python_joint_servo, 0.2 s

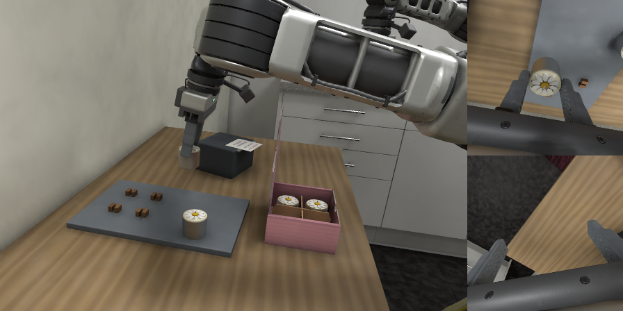R joints 115 34 -90 105 -67 98 -108, 389 -108 243, 0 0 -100, 0 100 0, 110. L joints 110 52 -113 91 -88 81 -104, 510 314 124, 14 11 -98, -63 78 0, 43. Torso joints 365. Base. Camera -68 733 374, 69 -64 -35, -66 -75 7
right.servo_j([1.999, 0.598, -1.578, 1.831, -1.166, 1.703, -1.883])
right.gripper.move(0.110)
left.servo_j([1.920, 0.906, -1.968, 1.594, -1.529, 1.406, -1.806])
left.gripper.move(0.043)
torso.move(0.365)
base.move(0.000, 0.000, 0.000)

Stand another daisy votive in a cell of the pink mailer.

right.servo_j([2.000, 0.597, -1.577, 1.829, -1.165, 1.704, -1.883])
left.servo_j([1.999, 0.893, -1.982, 1.575, -1.474, 1.455, -1.829])
left.gripper.move(0.041)
